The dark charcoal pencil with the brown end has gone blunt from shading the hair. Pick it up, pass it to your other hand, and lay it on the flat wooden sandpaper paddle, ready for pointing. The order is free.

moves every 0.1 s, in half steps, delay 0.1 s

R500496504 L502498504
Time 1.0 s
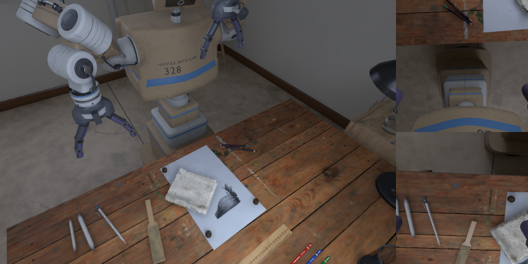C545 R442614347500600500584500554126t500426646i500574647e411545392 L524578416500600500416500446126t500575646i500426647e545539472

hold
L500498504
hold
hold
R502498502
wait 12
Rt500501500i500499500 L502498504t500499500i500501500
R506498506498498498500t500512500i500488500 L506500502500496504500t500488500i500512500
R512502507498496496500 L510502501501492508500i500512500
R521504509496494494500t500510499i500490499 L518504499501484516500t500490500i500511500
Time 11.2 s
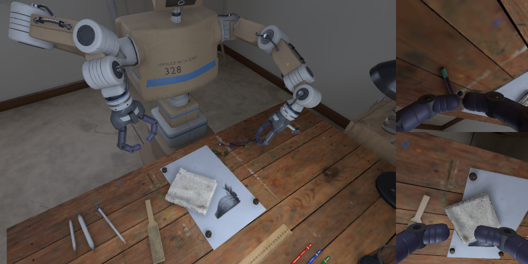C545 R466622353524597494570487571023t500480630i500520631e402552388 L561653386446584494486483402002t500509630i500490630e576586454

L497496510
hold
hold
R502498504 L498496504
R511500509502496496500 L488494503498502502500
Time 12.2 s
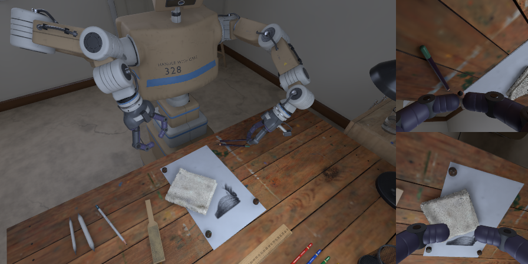C545 R476625359534594500559479578023t500480630i500520631e402554386 L549650384438578492479473406002t500509630i500490630e576585454

R575522555506474476500 L413478482478518525500t500498499i500506496
R570520557506476474500 L417478481476516525500t500497499i500507496
R568518559506478472500 L417478481476516523500
R561516552506482474500 L423480483477514521500t500496498i500507495
R547514543503486480500 L439482488481510515500t500497498i500506496
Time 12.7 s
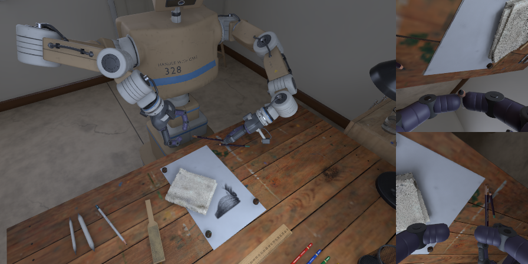C545 R495631373551585514535465587023t500480630i500520631e405561381 L527645378422562489472451417001t500509631i500491629e571591451

R532508530503490486500 L462488494487506511500
R517502517 L482492499i500505497
hold
hold
hold
hold
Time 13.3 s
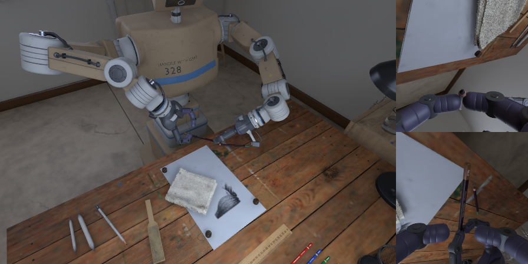C545 R501633377556581518527461588023t500480630i500520631e406564378 L519643376418556488473443422001t500509631i500491629e568595450

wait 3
R504504506
R505512508500502500500
R509522513502504498500
R513528515502506498500
R513530515e517522487 L500496504
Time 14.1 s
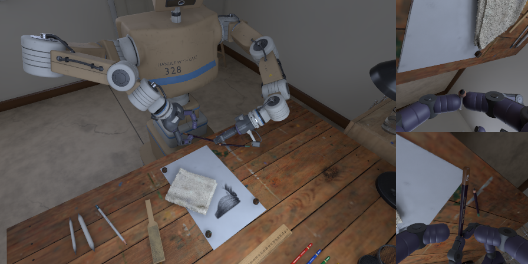C545 R502637379557580518529460587023t500480630i500520631e407566378 L520643376418556488473443422001t500509631i500491629e568595450

R513526515
R511524513
R511520511
R507514509
R506508506
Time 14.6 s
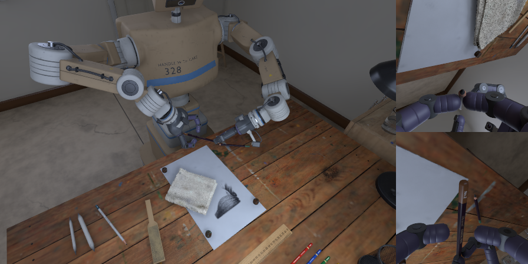C545 R505644382557580518530460587023t500480630i500520631e411569375 L520643376418556488473443422001t500509631i500491629e568595450

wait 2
R500498502
hold
Rt500505500i500495500
R500496502
Rt500505500i500495500
Rt500503500i500495500
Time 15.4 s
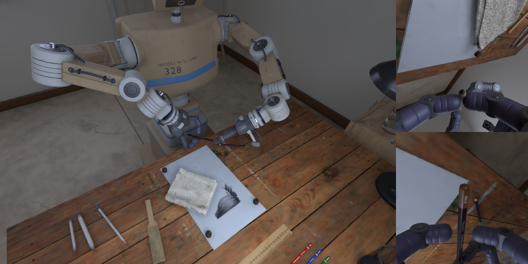C545 R506645382558580518530459586015t500484630i500516631e412570375 L520643376418556488473443422001t500509631i500491629e568595450

Rt500503500i500495500
Rt500503500i500495500
Rt500504500i500495500
Rt500504500i500495500
Rt500499500i500497500
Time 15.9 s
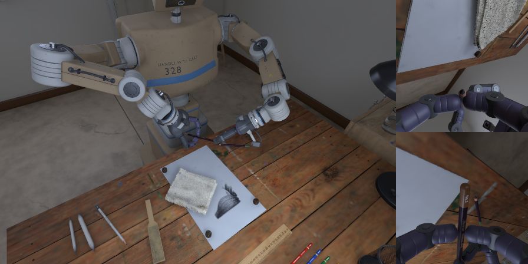C545 R506645382558580518530459586005t500488631i500510631e412570375 L520643376418556488473443422001t500509631i500491629e568595450

Rt500501498i500495497
Rt500506496i500491494
Rt500509495i500489493
hold
Ri500491495
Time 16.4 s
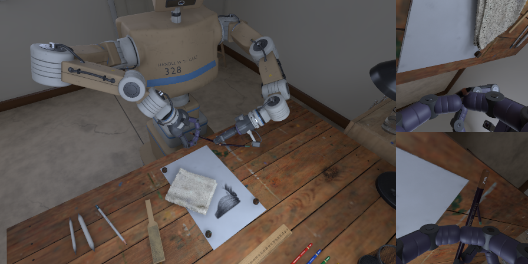C545 R506645382558580518530459586000t500492628i500504628e412570375 L520643376418556488473443422000t500509631i500492628e568595450

Rt500506497
hold
Rt500503499i500496498 Li500503499
Rt500499500i500499500
Rt500497500i500504500
Rt500491501i500511501
Rt500489501i500515502
hold
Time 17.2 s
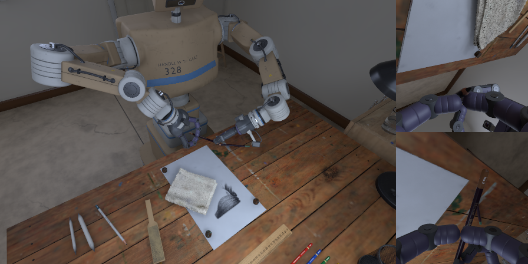C545 R506645382558580518530459586003t500488629i500508629e412570375 L520643376418556488473443422001t500509631i500492628e568595450

Ri500507501
hold
Ri500500499
R500498504500502500500
R500496504498504500500t500501500
R502496506494508500500
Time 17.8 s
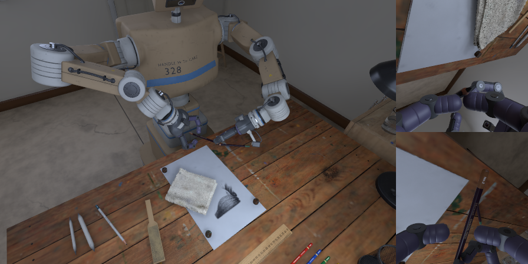C545 R506645382558580517530459586023t500480630i500519630e412570375 L520643376418556488473443422001t500509631i500492628e568595450

R501496512490516499500
R503498516486524501500
R503496518484528501500
R503496518484528499500
R503498516486526499500
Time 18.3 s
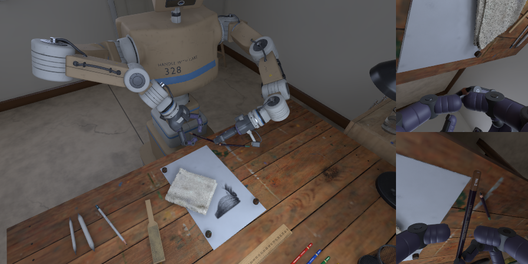C545 R506645384559581501544467584022t500480630i500519630e414566376 L520643376418556488473443422001t500509631i500492628e568595450

R505502512488522499500 Li500502500
R509506509492514499500e538498498
R510512505e526512494
R508514503498502500500e517522489
R508514503e513524489
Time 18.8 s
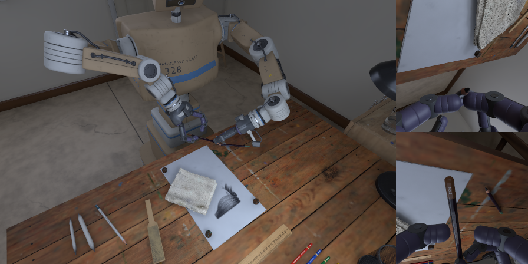C545 R508647385558580485556474578022t500480630i500519630e423564376 L520643376418556488473443422001t500509631i500492628e568595449

R506508502e509522491
R504504502e508516495
Re504510496
Lt500496497i500503499
hold
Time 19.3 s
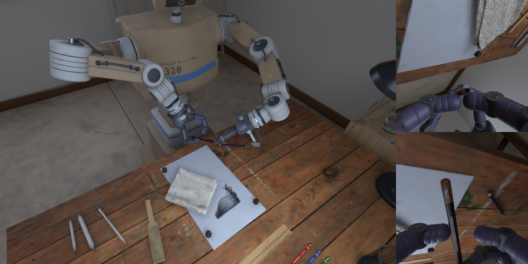C545 R509649385558580484557474578022t500480630i500519630e424567375 L520643376418556488473443422001t500509631i500492628e568595450

hold
R498500500496494502500t500505500i500495501
R498500498492490503500
R496500496490488503500i500495500
R498498496492488503500t500503500i500494500
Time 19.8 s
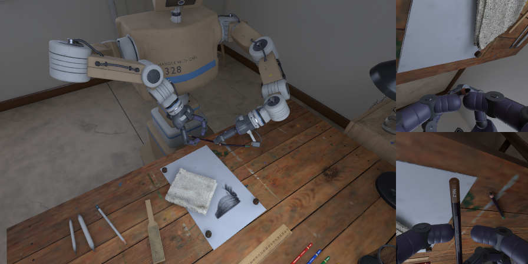C545 R508649384558580484553478582014t500485630i500515631e424567375 L520643376418556488473443422001t500509631i500492628e568595450

R498498500494492502500t500503500i500494500
Rt500503500i500495500
Rt500504500i500494500
Rt500504500i500494500
Rt500504499
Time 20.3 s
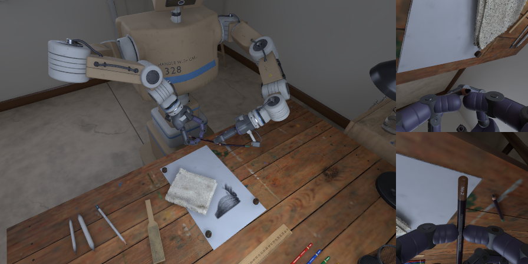C545 R508650384558580484549481585002t500489631i500508631e423567375 L520643376418556488473443422001t500509631i500492628e568595450

Rt500501498i500496497
Rt500504496i500492494
Rt500507494i500488491
Rt500508494
Rt500509494i500487491
Lt500497498i500502500
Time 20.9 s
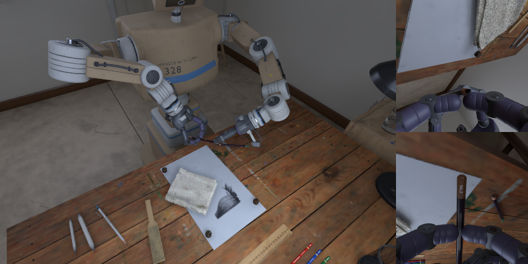C545 R508650384558580484549481585002t500489631i500507631e423567375 L520643376418556488473443422001t500509631i500492628e568595450

Lt500499499i500501500
Lt500501500i500499500
Lt500503500i500497500
Lt500506500i500494500
Lt500512500i500489501
hold
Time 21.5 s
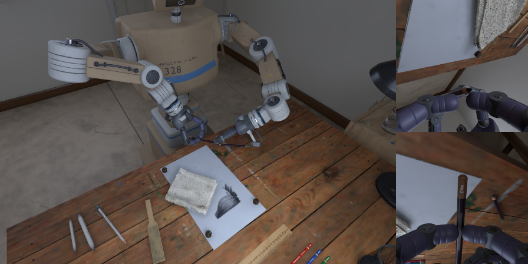C545 R508650384558580484549481585002t500489631i500507631e423567375 L520643376418556488473443422009t500514631i500488629e568595450

Lt500506499i500493501
Li500497501
Li500498501
L501496508
L509488513
R500496502 L521478519
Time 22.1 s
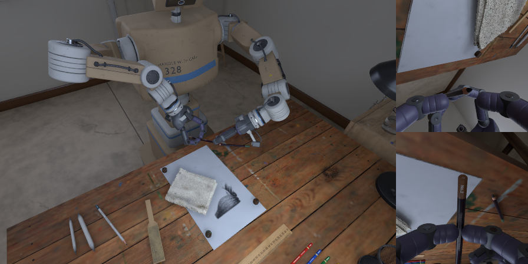C545 R508650384558580484549481585002t500489631i500507631e423567375 L520643376418556488473443422026t500522630i500479630e568595450

R498496498502502500500 L534466528
R495496490502506500500 L544458535
R482492465506514500500 L538462533
R470490440512524501500 L528472526
R459488421516532501500 L513484515
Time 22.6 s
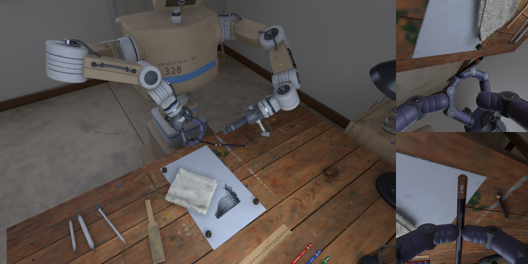C545 R507649380557580483553479582002t500489631i500507631e420568375 L528635382418556488473443422026t500522630i500479630e578586455

R455488417516534503500e454512501
R456486413516536503500
R457488415516536503500 L500498504
R458488413516534503500
R456492413514530505500
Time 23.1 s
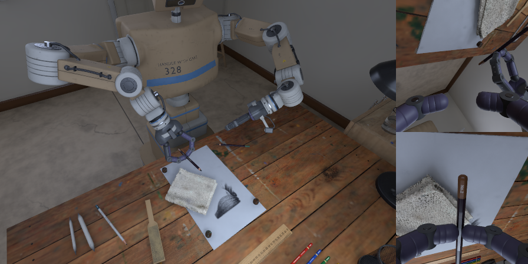C545 R495647358550584479575470559002t500489631i500507631e408570376 L530634383418556488473443422026t500522630i500479630e580584457

R454500409508524507500
R452508407503518508500
R452512405503514508500
R452512403501512510500e525514490
R452514403501512510500e537518486
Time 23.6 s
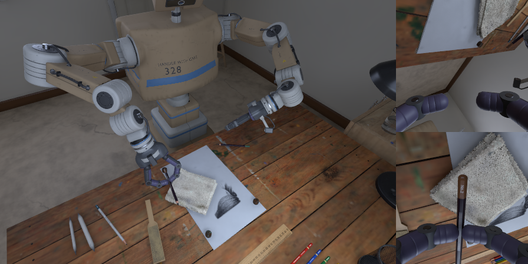C545 R483648334541588477587470540002t500489631i500507631e407571375 L530634383418556488473443422026t500522630i500479630e579584457

R454512405501512510500e547520485
R461508421501510508500e547514489
R472504444500506506500
R486500473
hold
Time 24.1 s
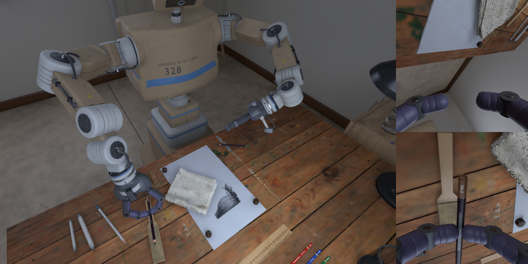C545 R472652312533592477592475532002t500489631i500507631e416574373 L530634383418556488473443422026t500522630i500479630e580584457

hold
R500496504498502500500
hold
hold
R502506502500498500500
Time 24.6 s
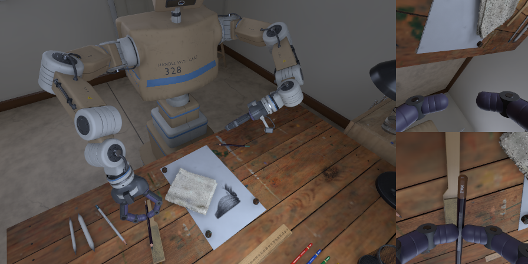C545 R471652311532591476592476531002t500489631i500507631e416575373 L530634383418556488473443422026t500522630i500479630e580584457

R502516500502498502500
R502530496504498502500
R502540496506496502500
R502540496
R502534498502498500500
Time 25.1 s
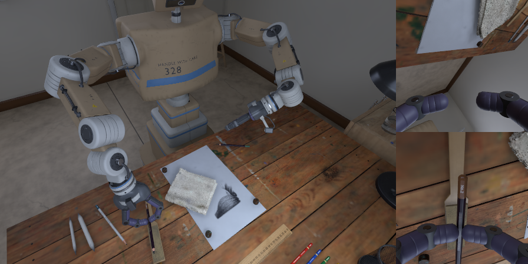C545 R472658309532593479592476533002t500489631i500507631e420578371 L530634383418556488473443422026t500522630i500479630e580584457

R502524500
R502518502e518506499
R502510504
R502504504
hold
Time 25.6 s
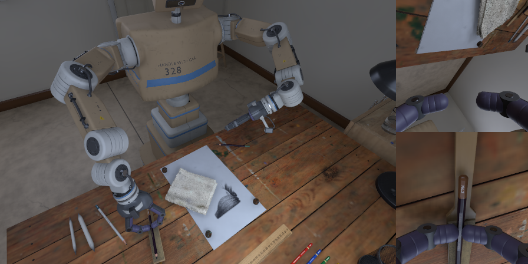C545 R472665309531593480591476533002t500489630i500507631e423581371 L530634383418556488473443422026t500522630i500479630e580584457

hold
hold
R500500504t500504498i500493496
Rt500500501i500499500
Rt500498500i500502500
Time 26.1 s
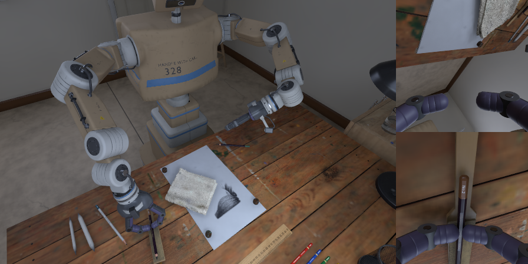C545 R472665309532593480591476533002t500489630i500508632e423581371 L530634383418556488473443422026t500522630i500479630e580584457

Rt500495500i500504499
Rt500490501i500511499
Rt500489502i500509499
R500498504t500490502i500506500
Rt500492502
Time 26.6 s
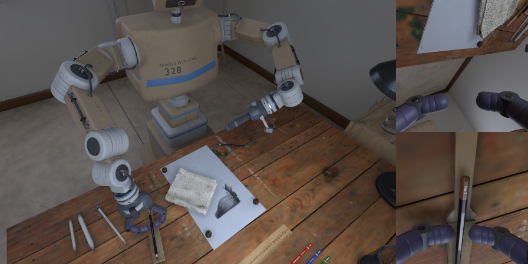C545 R473666309532593480591476533016t500483629i500516631e423581371 L530634383418556488473443422026t500522630i500479630e580584457

R500496504
R500486502t500503500
R500472504t500506500
R500458504t500506499
R499446510
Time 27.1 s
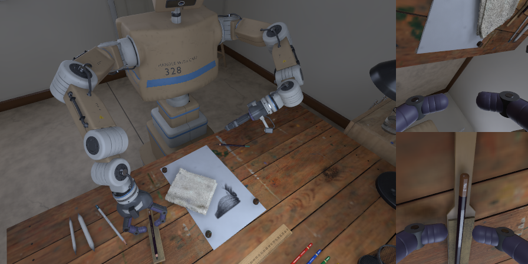C545 R472664309532593480591476533022t500479631i500518631e423580371 L530634383418556488473443422026t500522630i500479630e580584457

R495436518
R490428529
R485428539
R485434541
R488448535
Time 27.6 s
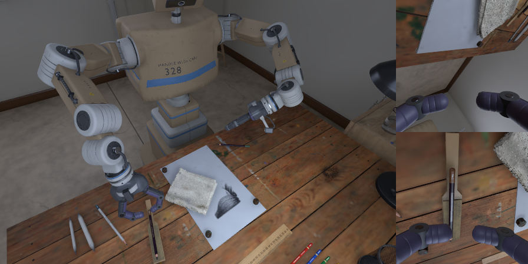C545 R471648313532593480591476533019t500482630i500518631e417569375 L530634383418556488473443422026t500522630i500479630e580584457

R492464524
R495482512
hold
hold
hold
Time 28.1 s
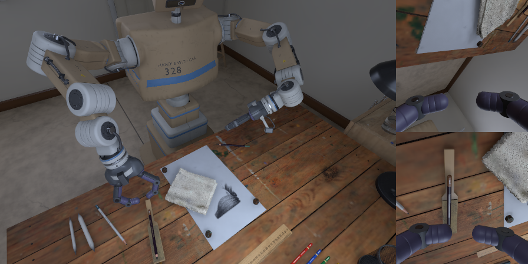C545 R469641318532593480591476533019t500482630i500518631e412565377 L530634383418556488473443422026t500522630i500479630e580585457

hold
hold
hold
hold
hold
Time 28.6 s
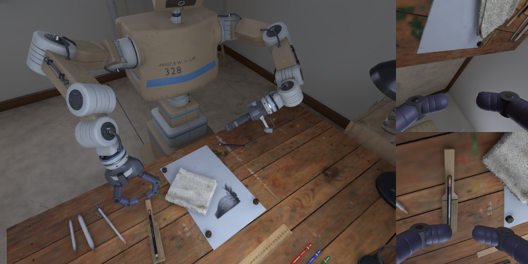C545 R469641318532593480591476533019t500482630i500518631e412565377 L530634383418556488473443422026t500522630i500479630e580584457

hold
hold
hold
hold
hold
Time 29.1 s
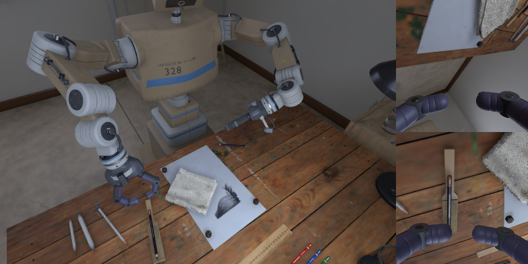C545 R469641318532593480591476533019t500482630i500518631e412565377 L530634383418556488473443422026t500522630i500479630e580584457

done
